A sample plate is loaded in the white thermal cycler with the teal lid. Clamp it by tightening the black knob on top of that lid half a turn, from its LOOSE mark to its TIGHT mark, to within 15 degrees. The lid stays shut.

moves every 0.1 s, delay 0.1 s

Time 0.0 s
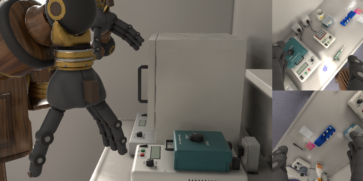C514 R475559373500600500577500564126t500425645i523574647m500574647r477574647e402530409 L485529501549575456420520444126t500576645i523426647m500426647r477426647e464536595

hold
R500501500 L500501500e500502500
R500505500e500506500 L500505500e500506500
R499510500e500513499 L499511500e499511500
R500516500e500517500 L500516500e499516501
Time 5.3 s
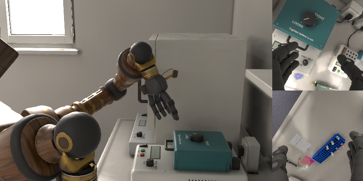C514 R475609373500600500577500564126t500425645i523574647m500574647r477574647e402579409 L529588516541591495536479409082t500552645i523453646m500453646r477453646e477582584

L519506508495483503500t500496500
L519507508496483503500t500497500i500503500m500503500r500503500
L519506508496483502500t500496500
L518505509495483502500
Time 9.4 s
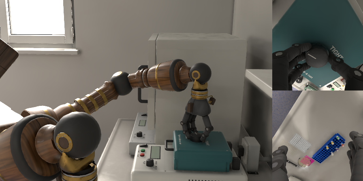C514 R475609373500600500577500564126t500425645i523574647m500574647r477574647e402580409 L555612527500600501548501412042t500529644i523478645m500469647r477480645e484573571

L499499501499546500500
L499499501500546500500
L500499501500546500500
L500499501499545500500
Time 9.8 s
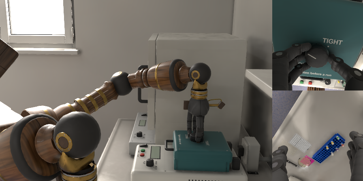C514 R475609373500600500577500564126t500425645i523574647m500574647r477574647e402579409 L555612527500600501480501402042t500529644i523478645m500469647r477480645e484573571

L500499501499545500500
L500499501499546500500
L501499501499545500500
L501499500500545500500
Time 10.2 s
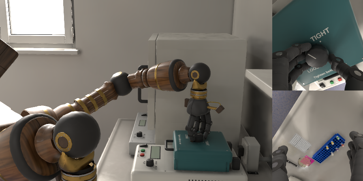C514 R475609373500600500577500564126t500425645i523574647m500574647r477574647e402579409 L555612527500600500423500436042t500529644i523478645m500469647r477480645e484574572

L501499500500545500500
L501499500499545500500
L501499500499541501500
L501499499500534501500
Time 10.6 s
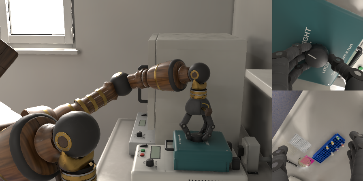C514 R475609373500600500577500564126t500425645i523574647m500574647r477574647e402579409 L555612528500600500400500498042t500529644i523478645m500469647r477480645e484574572

L501499499500525500500
L501499499499516500500
L501499499500508500500
hold
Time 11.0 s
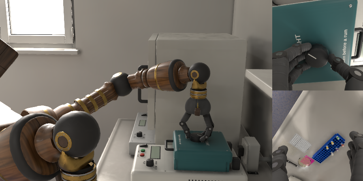C514 R475608373500600500577500564126t500425645i523574647m500574647r477574647e402579409 L555612528500600500405500531042t500529644i523479645m500469647r477480645e484574572

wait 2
L501498499t500477492i500508498m500518496r500506498
L500496499t500492498i500503499m500506499r500502499
L500491498t500501500i500499500m500499500r500499500
L498484498
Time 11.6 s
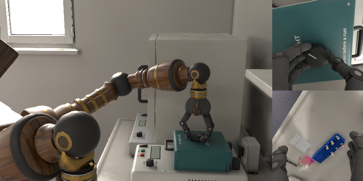C514 R475609373500600500577500564126t500425645i523574647m500574647r477574647e402579409 L555612528500600500405500531044t500530645i523478646m500469647r477480645e483573571

L494475497499500496500t500501500i500498500m500498500r500498500
L489472495499500492500t500500499i500498500m500499500r500498500
L486473495499500489500t500509500i500486501m500491500r500486501
L485476495498500487500t500504500i500491501m500496500r500490501
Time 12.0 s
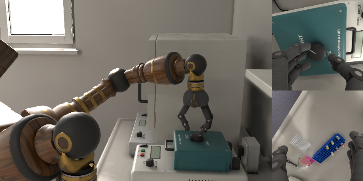C514 R475609373500600500577500564126t500425645i523574647m500574647r477574647e402579409 L552601526509600499406509532046t500531644i523476646m500468647r477478645e479570574

L484479494498500485500t500511500i500485501m500489500r500484501
L484480494498500485500t500504500i500494500m500496500r500493501
L484480493498499486500t500511500i500488500m500489500r500488500
L484481494498499488500t500505500i500496500m500496500r500495500
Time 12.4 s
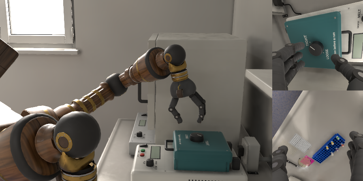C514 R475609373500600500577500564126t500425645i523574647m500574647r477574647e402579409 L546592523531595496410531531063t500540645i523463647m500459647r477463647e478579582

L488484495499500492500t500512500i500489500m500489500r500489500
L492488496t500517500i500483500m500484500r500483500
L496494498500500499500t500519500i500480500m500480499r500481500
Lt500515500i500485500m500488499r500485500
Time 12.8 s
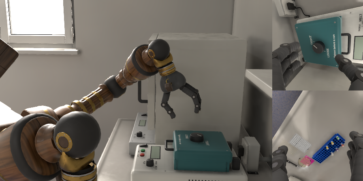C514 R475609373500600500577500564126t500425645i523574647m500574647r477574647e402579409 L541585521541591495413540530092t500553645i523448647m500444647r477448647e475578584

L500500500t500510500
Lr500496500
Lt500502500
hold
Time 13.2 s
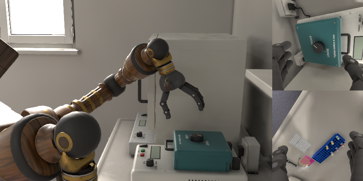C514 R475609373500600500577500564126t500425645i523574647m500574647r477574647e402579409 L541586521541591495414541530112t500565645i523437647m500436646r477437647e475578584

hold
R500500500
hold
hold
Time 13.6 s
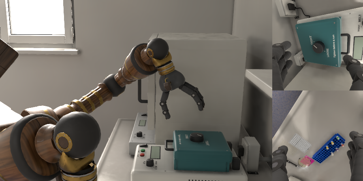C514 R475609373500600500577500564126t500425645i523574647m500574647r477574647e402579409 L541586521541591495414540530112t500565645i523437647m500436646r477436647e475578584

hold
hold
hold
hold
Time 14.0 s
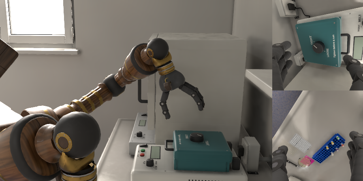C514 R475609373500600500577500564126t500425645i523574647m500574647r477574647e402579409 L541585521541591495414540530112t500565645i523437647m500436646r477436647e475578584

hold
hold
hold
hold
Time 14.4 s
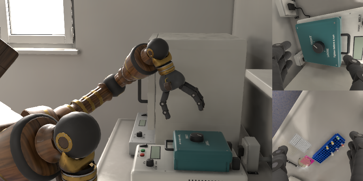C514 R475609373500600500577500564126t500425645i523574647m500574647r477574647e402579409 L541585521541591495414540530112t500565645i523437647m500436646r477436647e475578584

done
